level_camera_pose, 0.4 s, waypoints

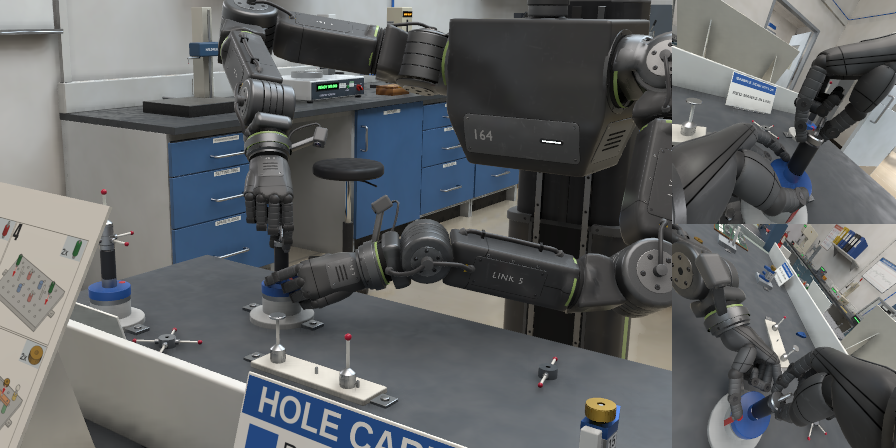R -74 305 1137, 0 100 0, 11 0 -99, 0, tips 4 30 105, 20 48 106, 6 38 60, -8 34 54, -18 34 48. L -67 361 1135, -65 41 65, 71 2 70, 22, tips 18 -16 105, 17 -64 105, 5 -38 53, -8 -36 48, -18 -35 43. Base. Camera 416, 0 24 97, 100 -1 0
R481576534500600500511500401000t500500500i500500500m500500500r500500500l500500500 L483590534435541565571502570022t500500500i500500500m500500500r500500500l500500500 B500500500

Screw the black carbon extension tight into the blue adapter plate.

R481577534500600501511501401000t511508497i495489496 L483593534437542565572500570007t495493499i496507499m500500501r500500501
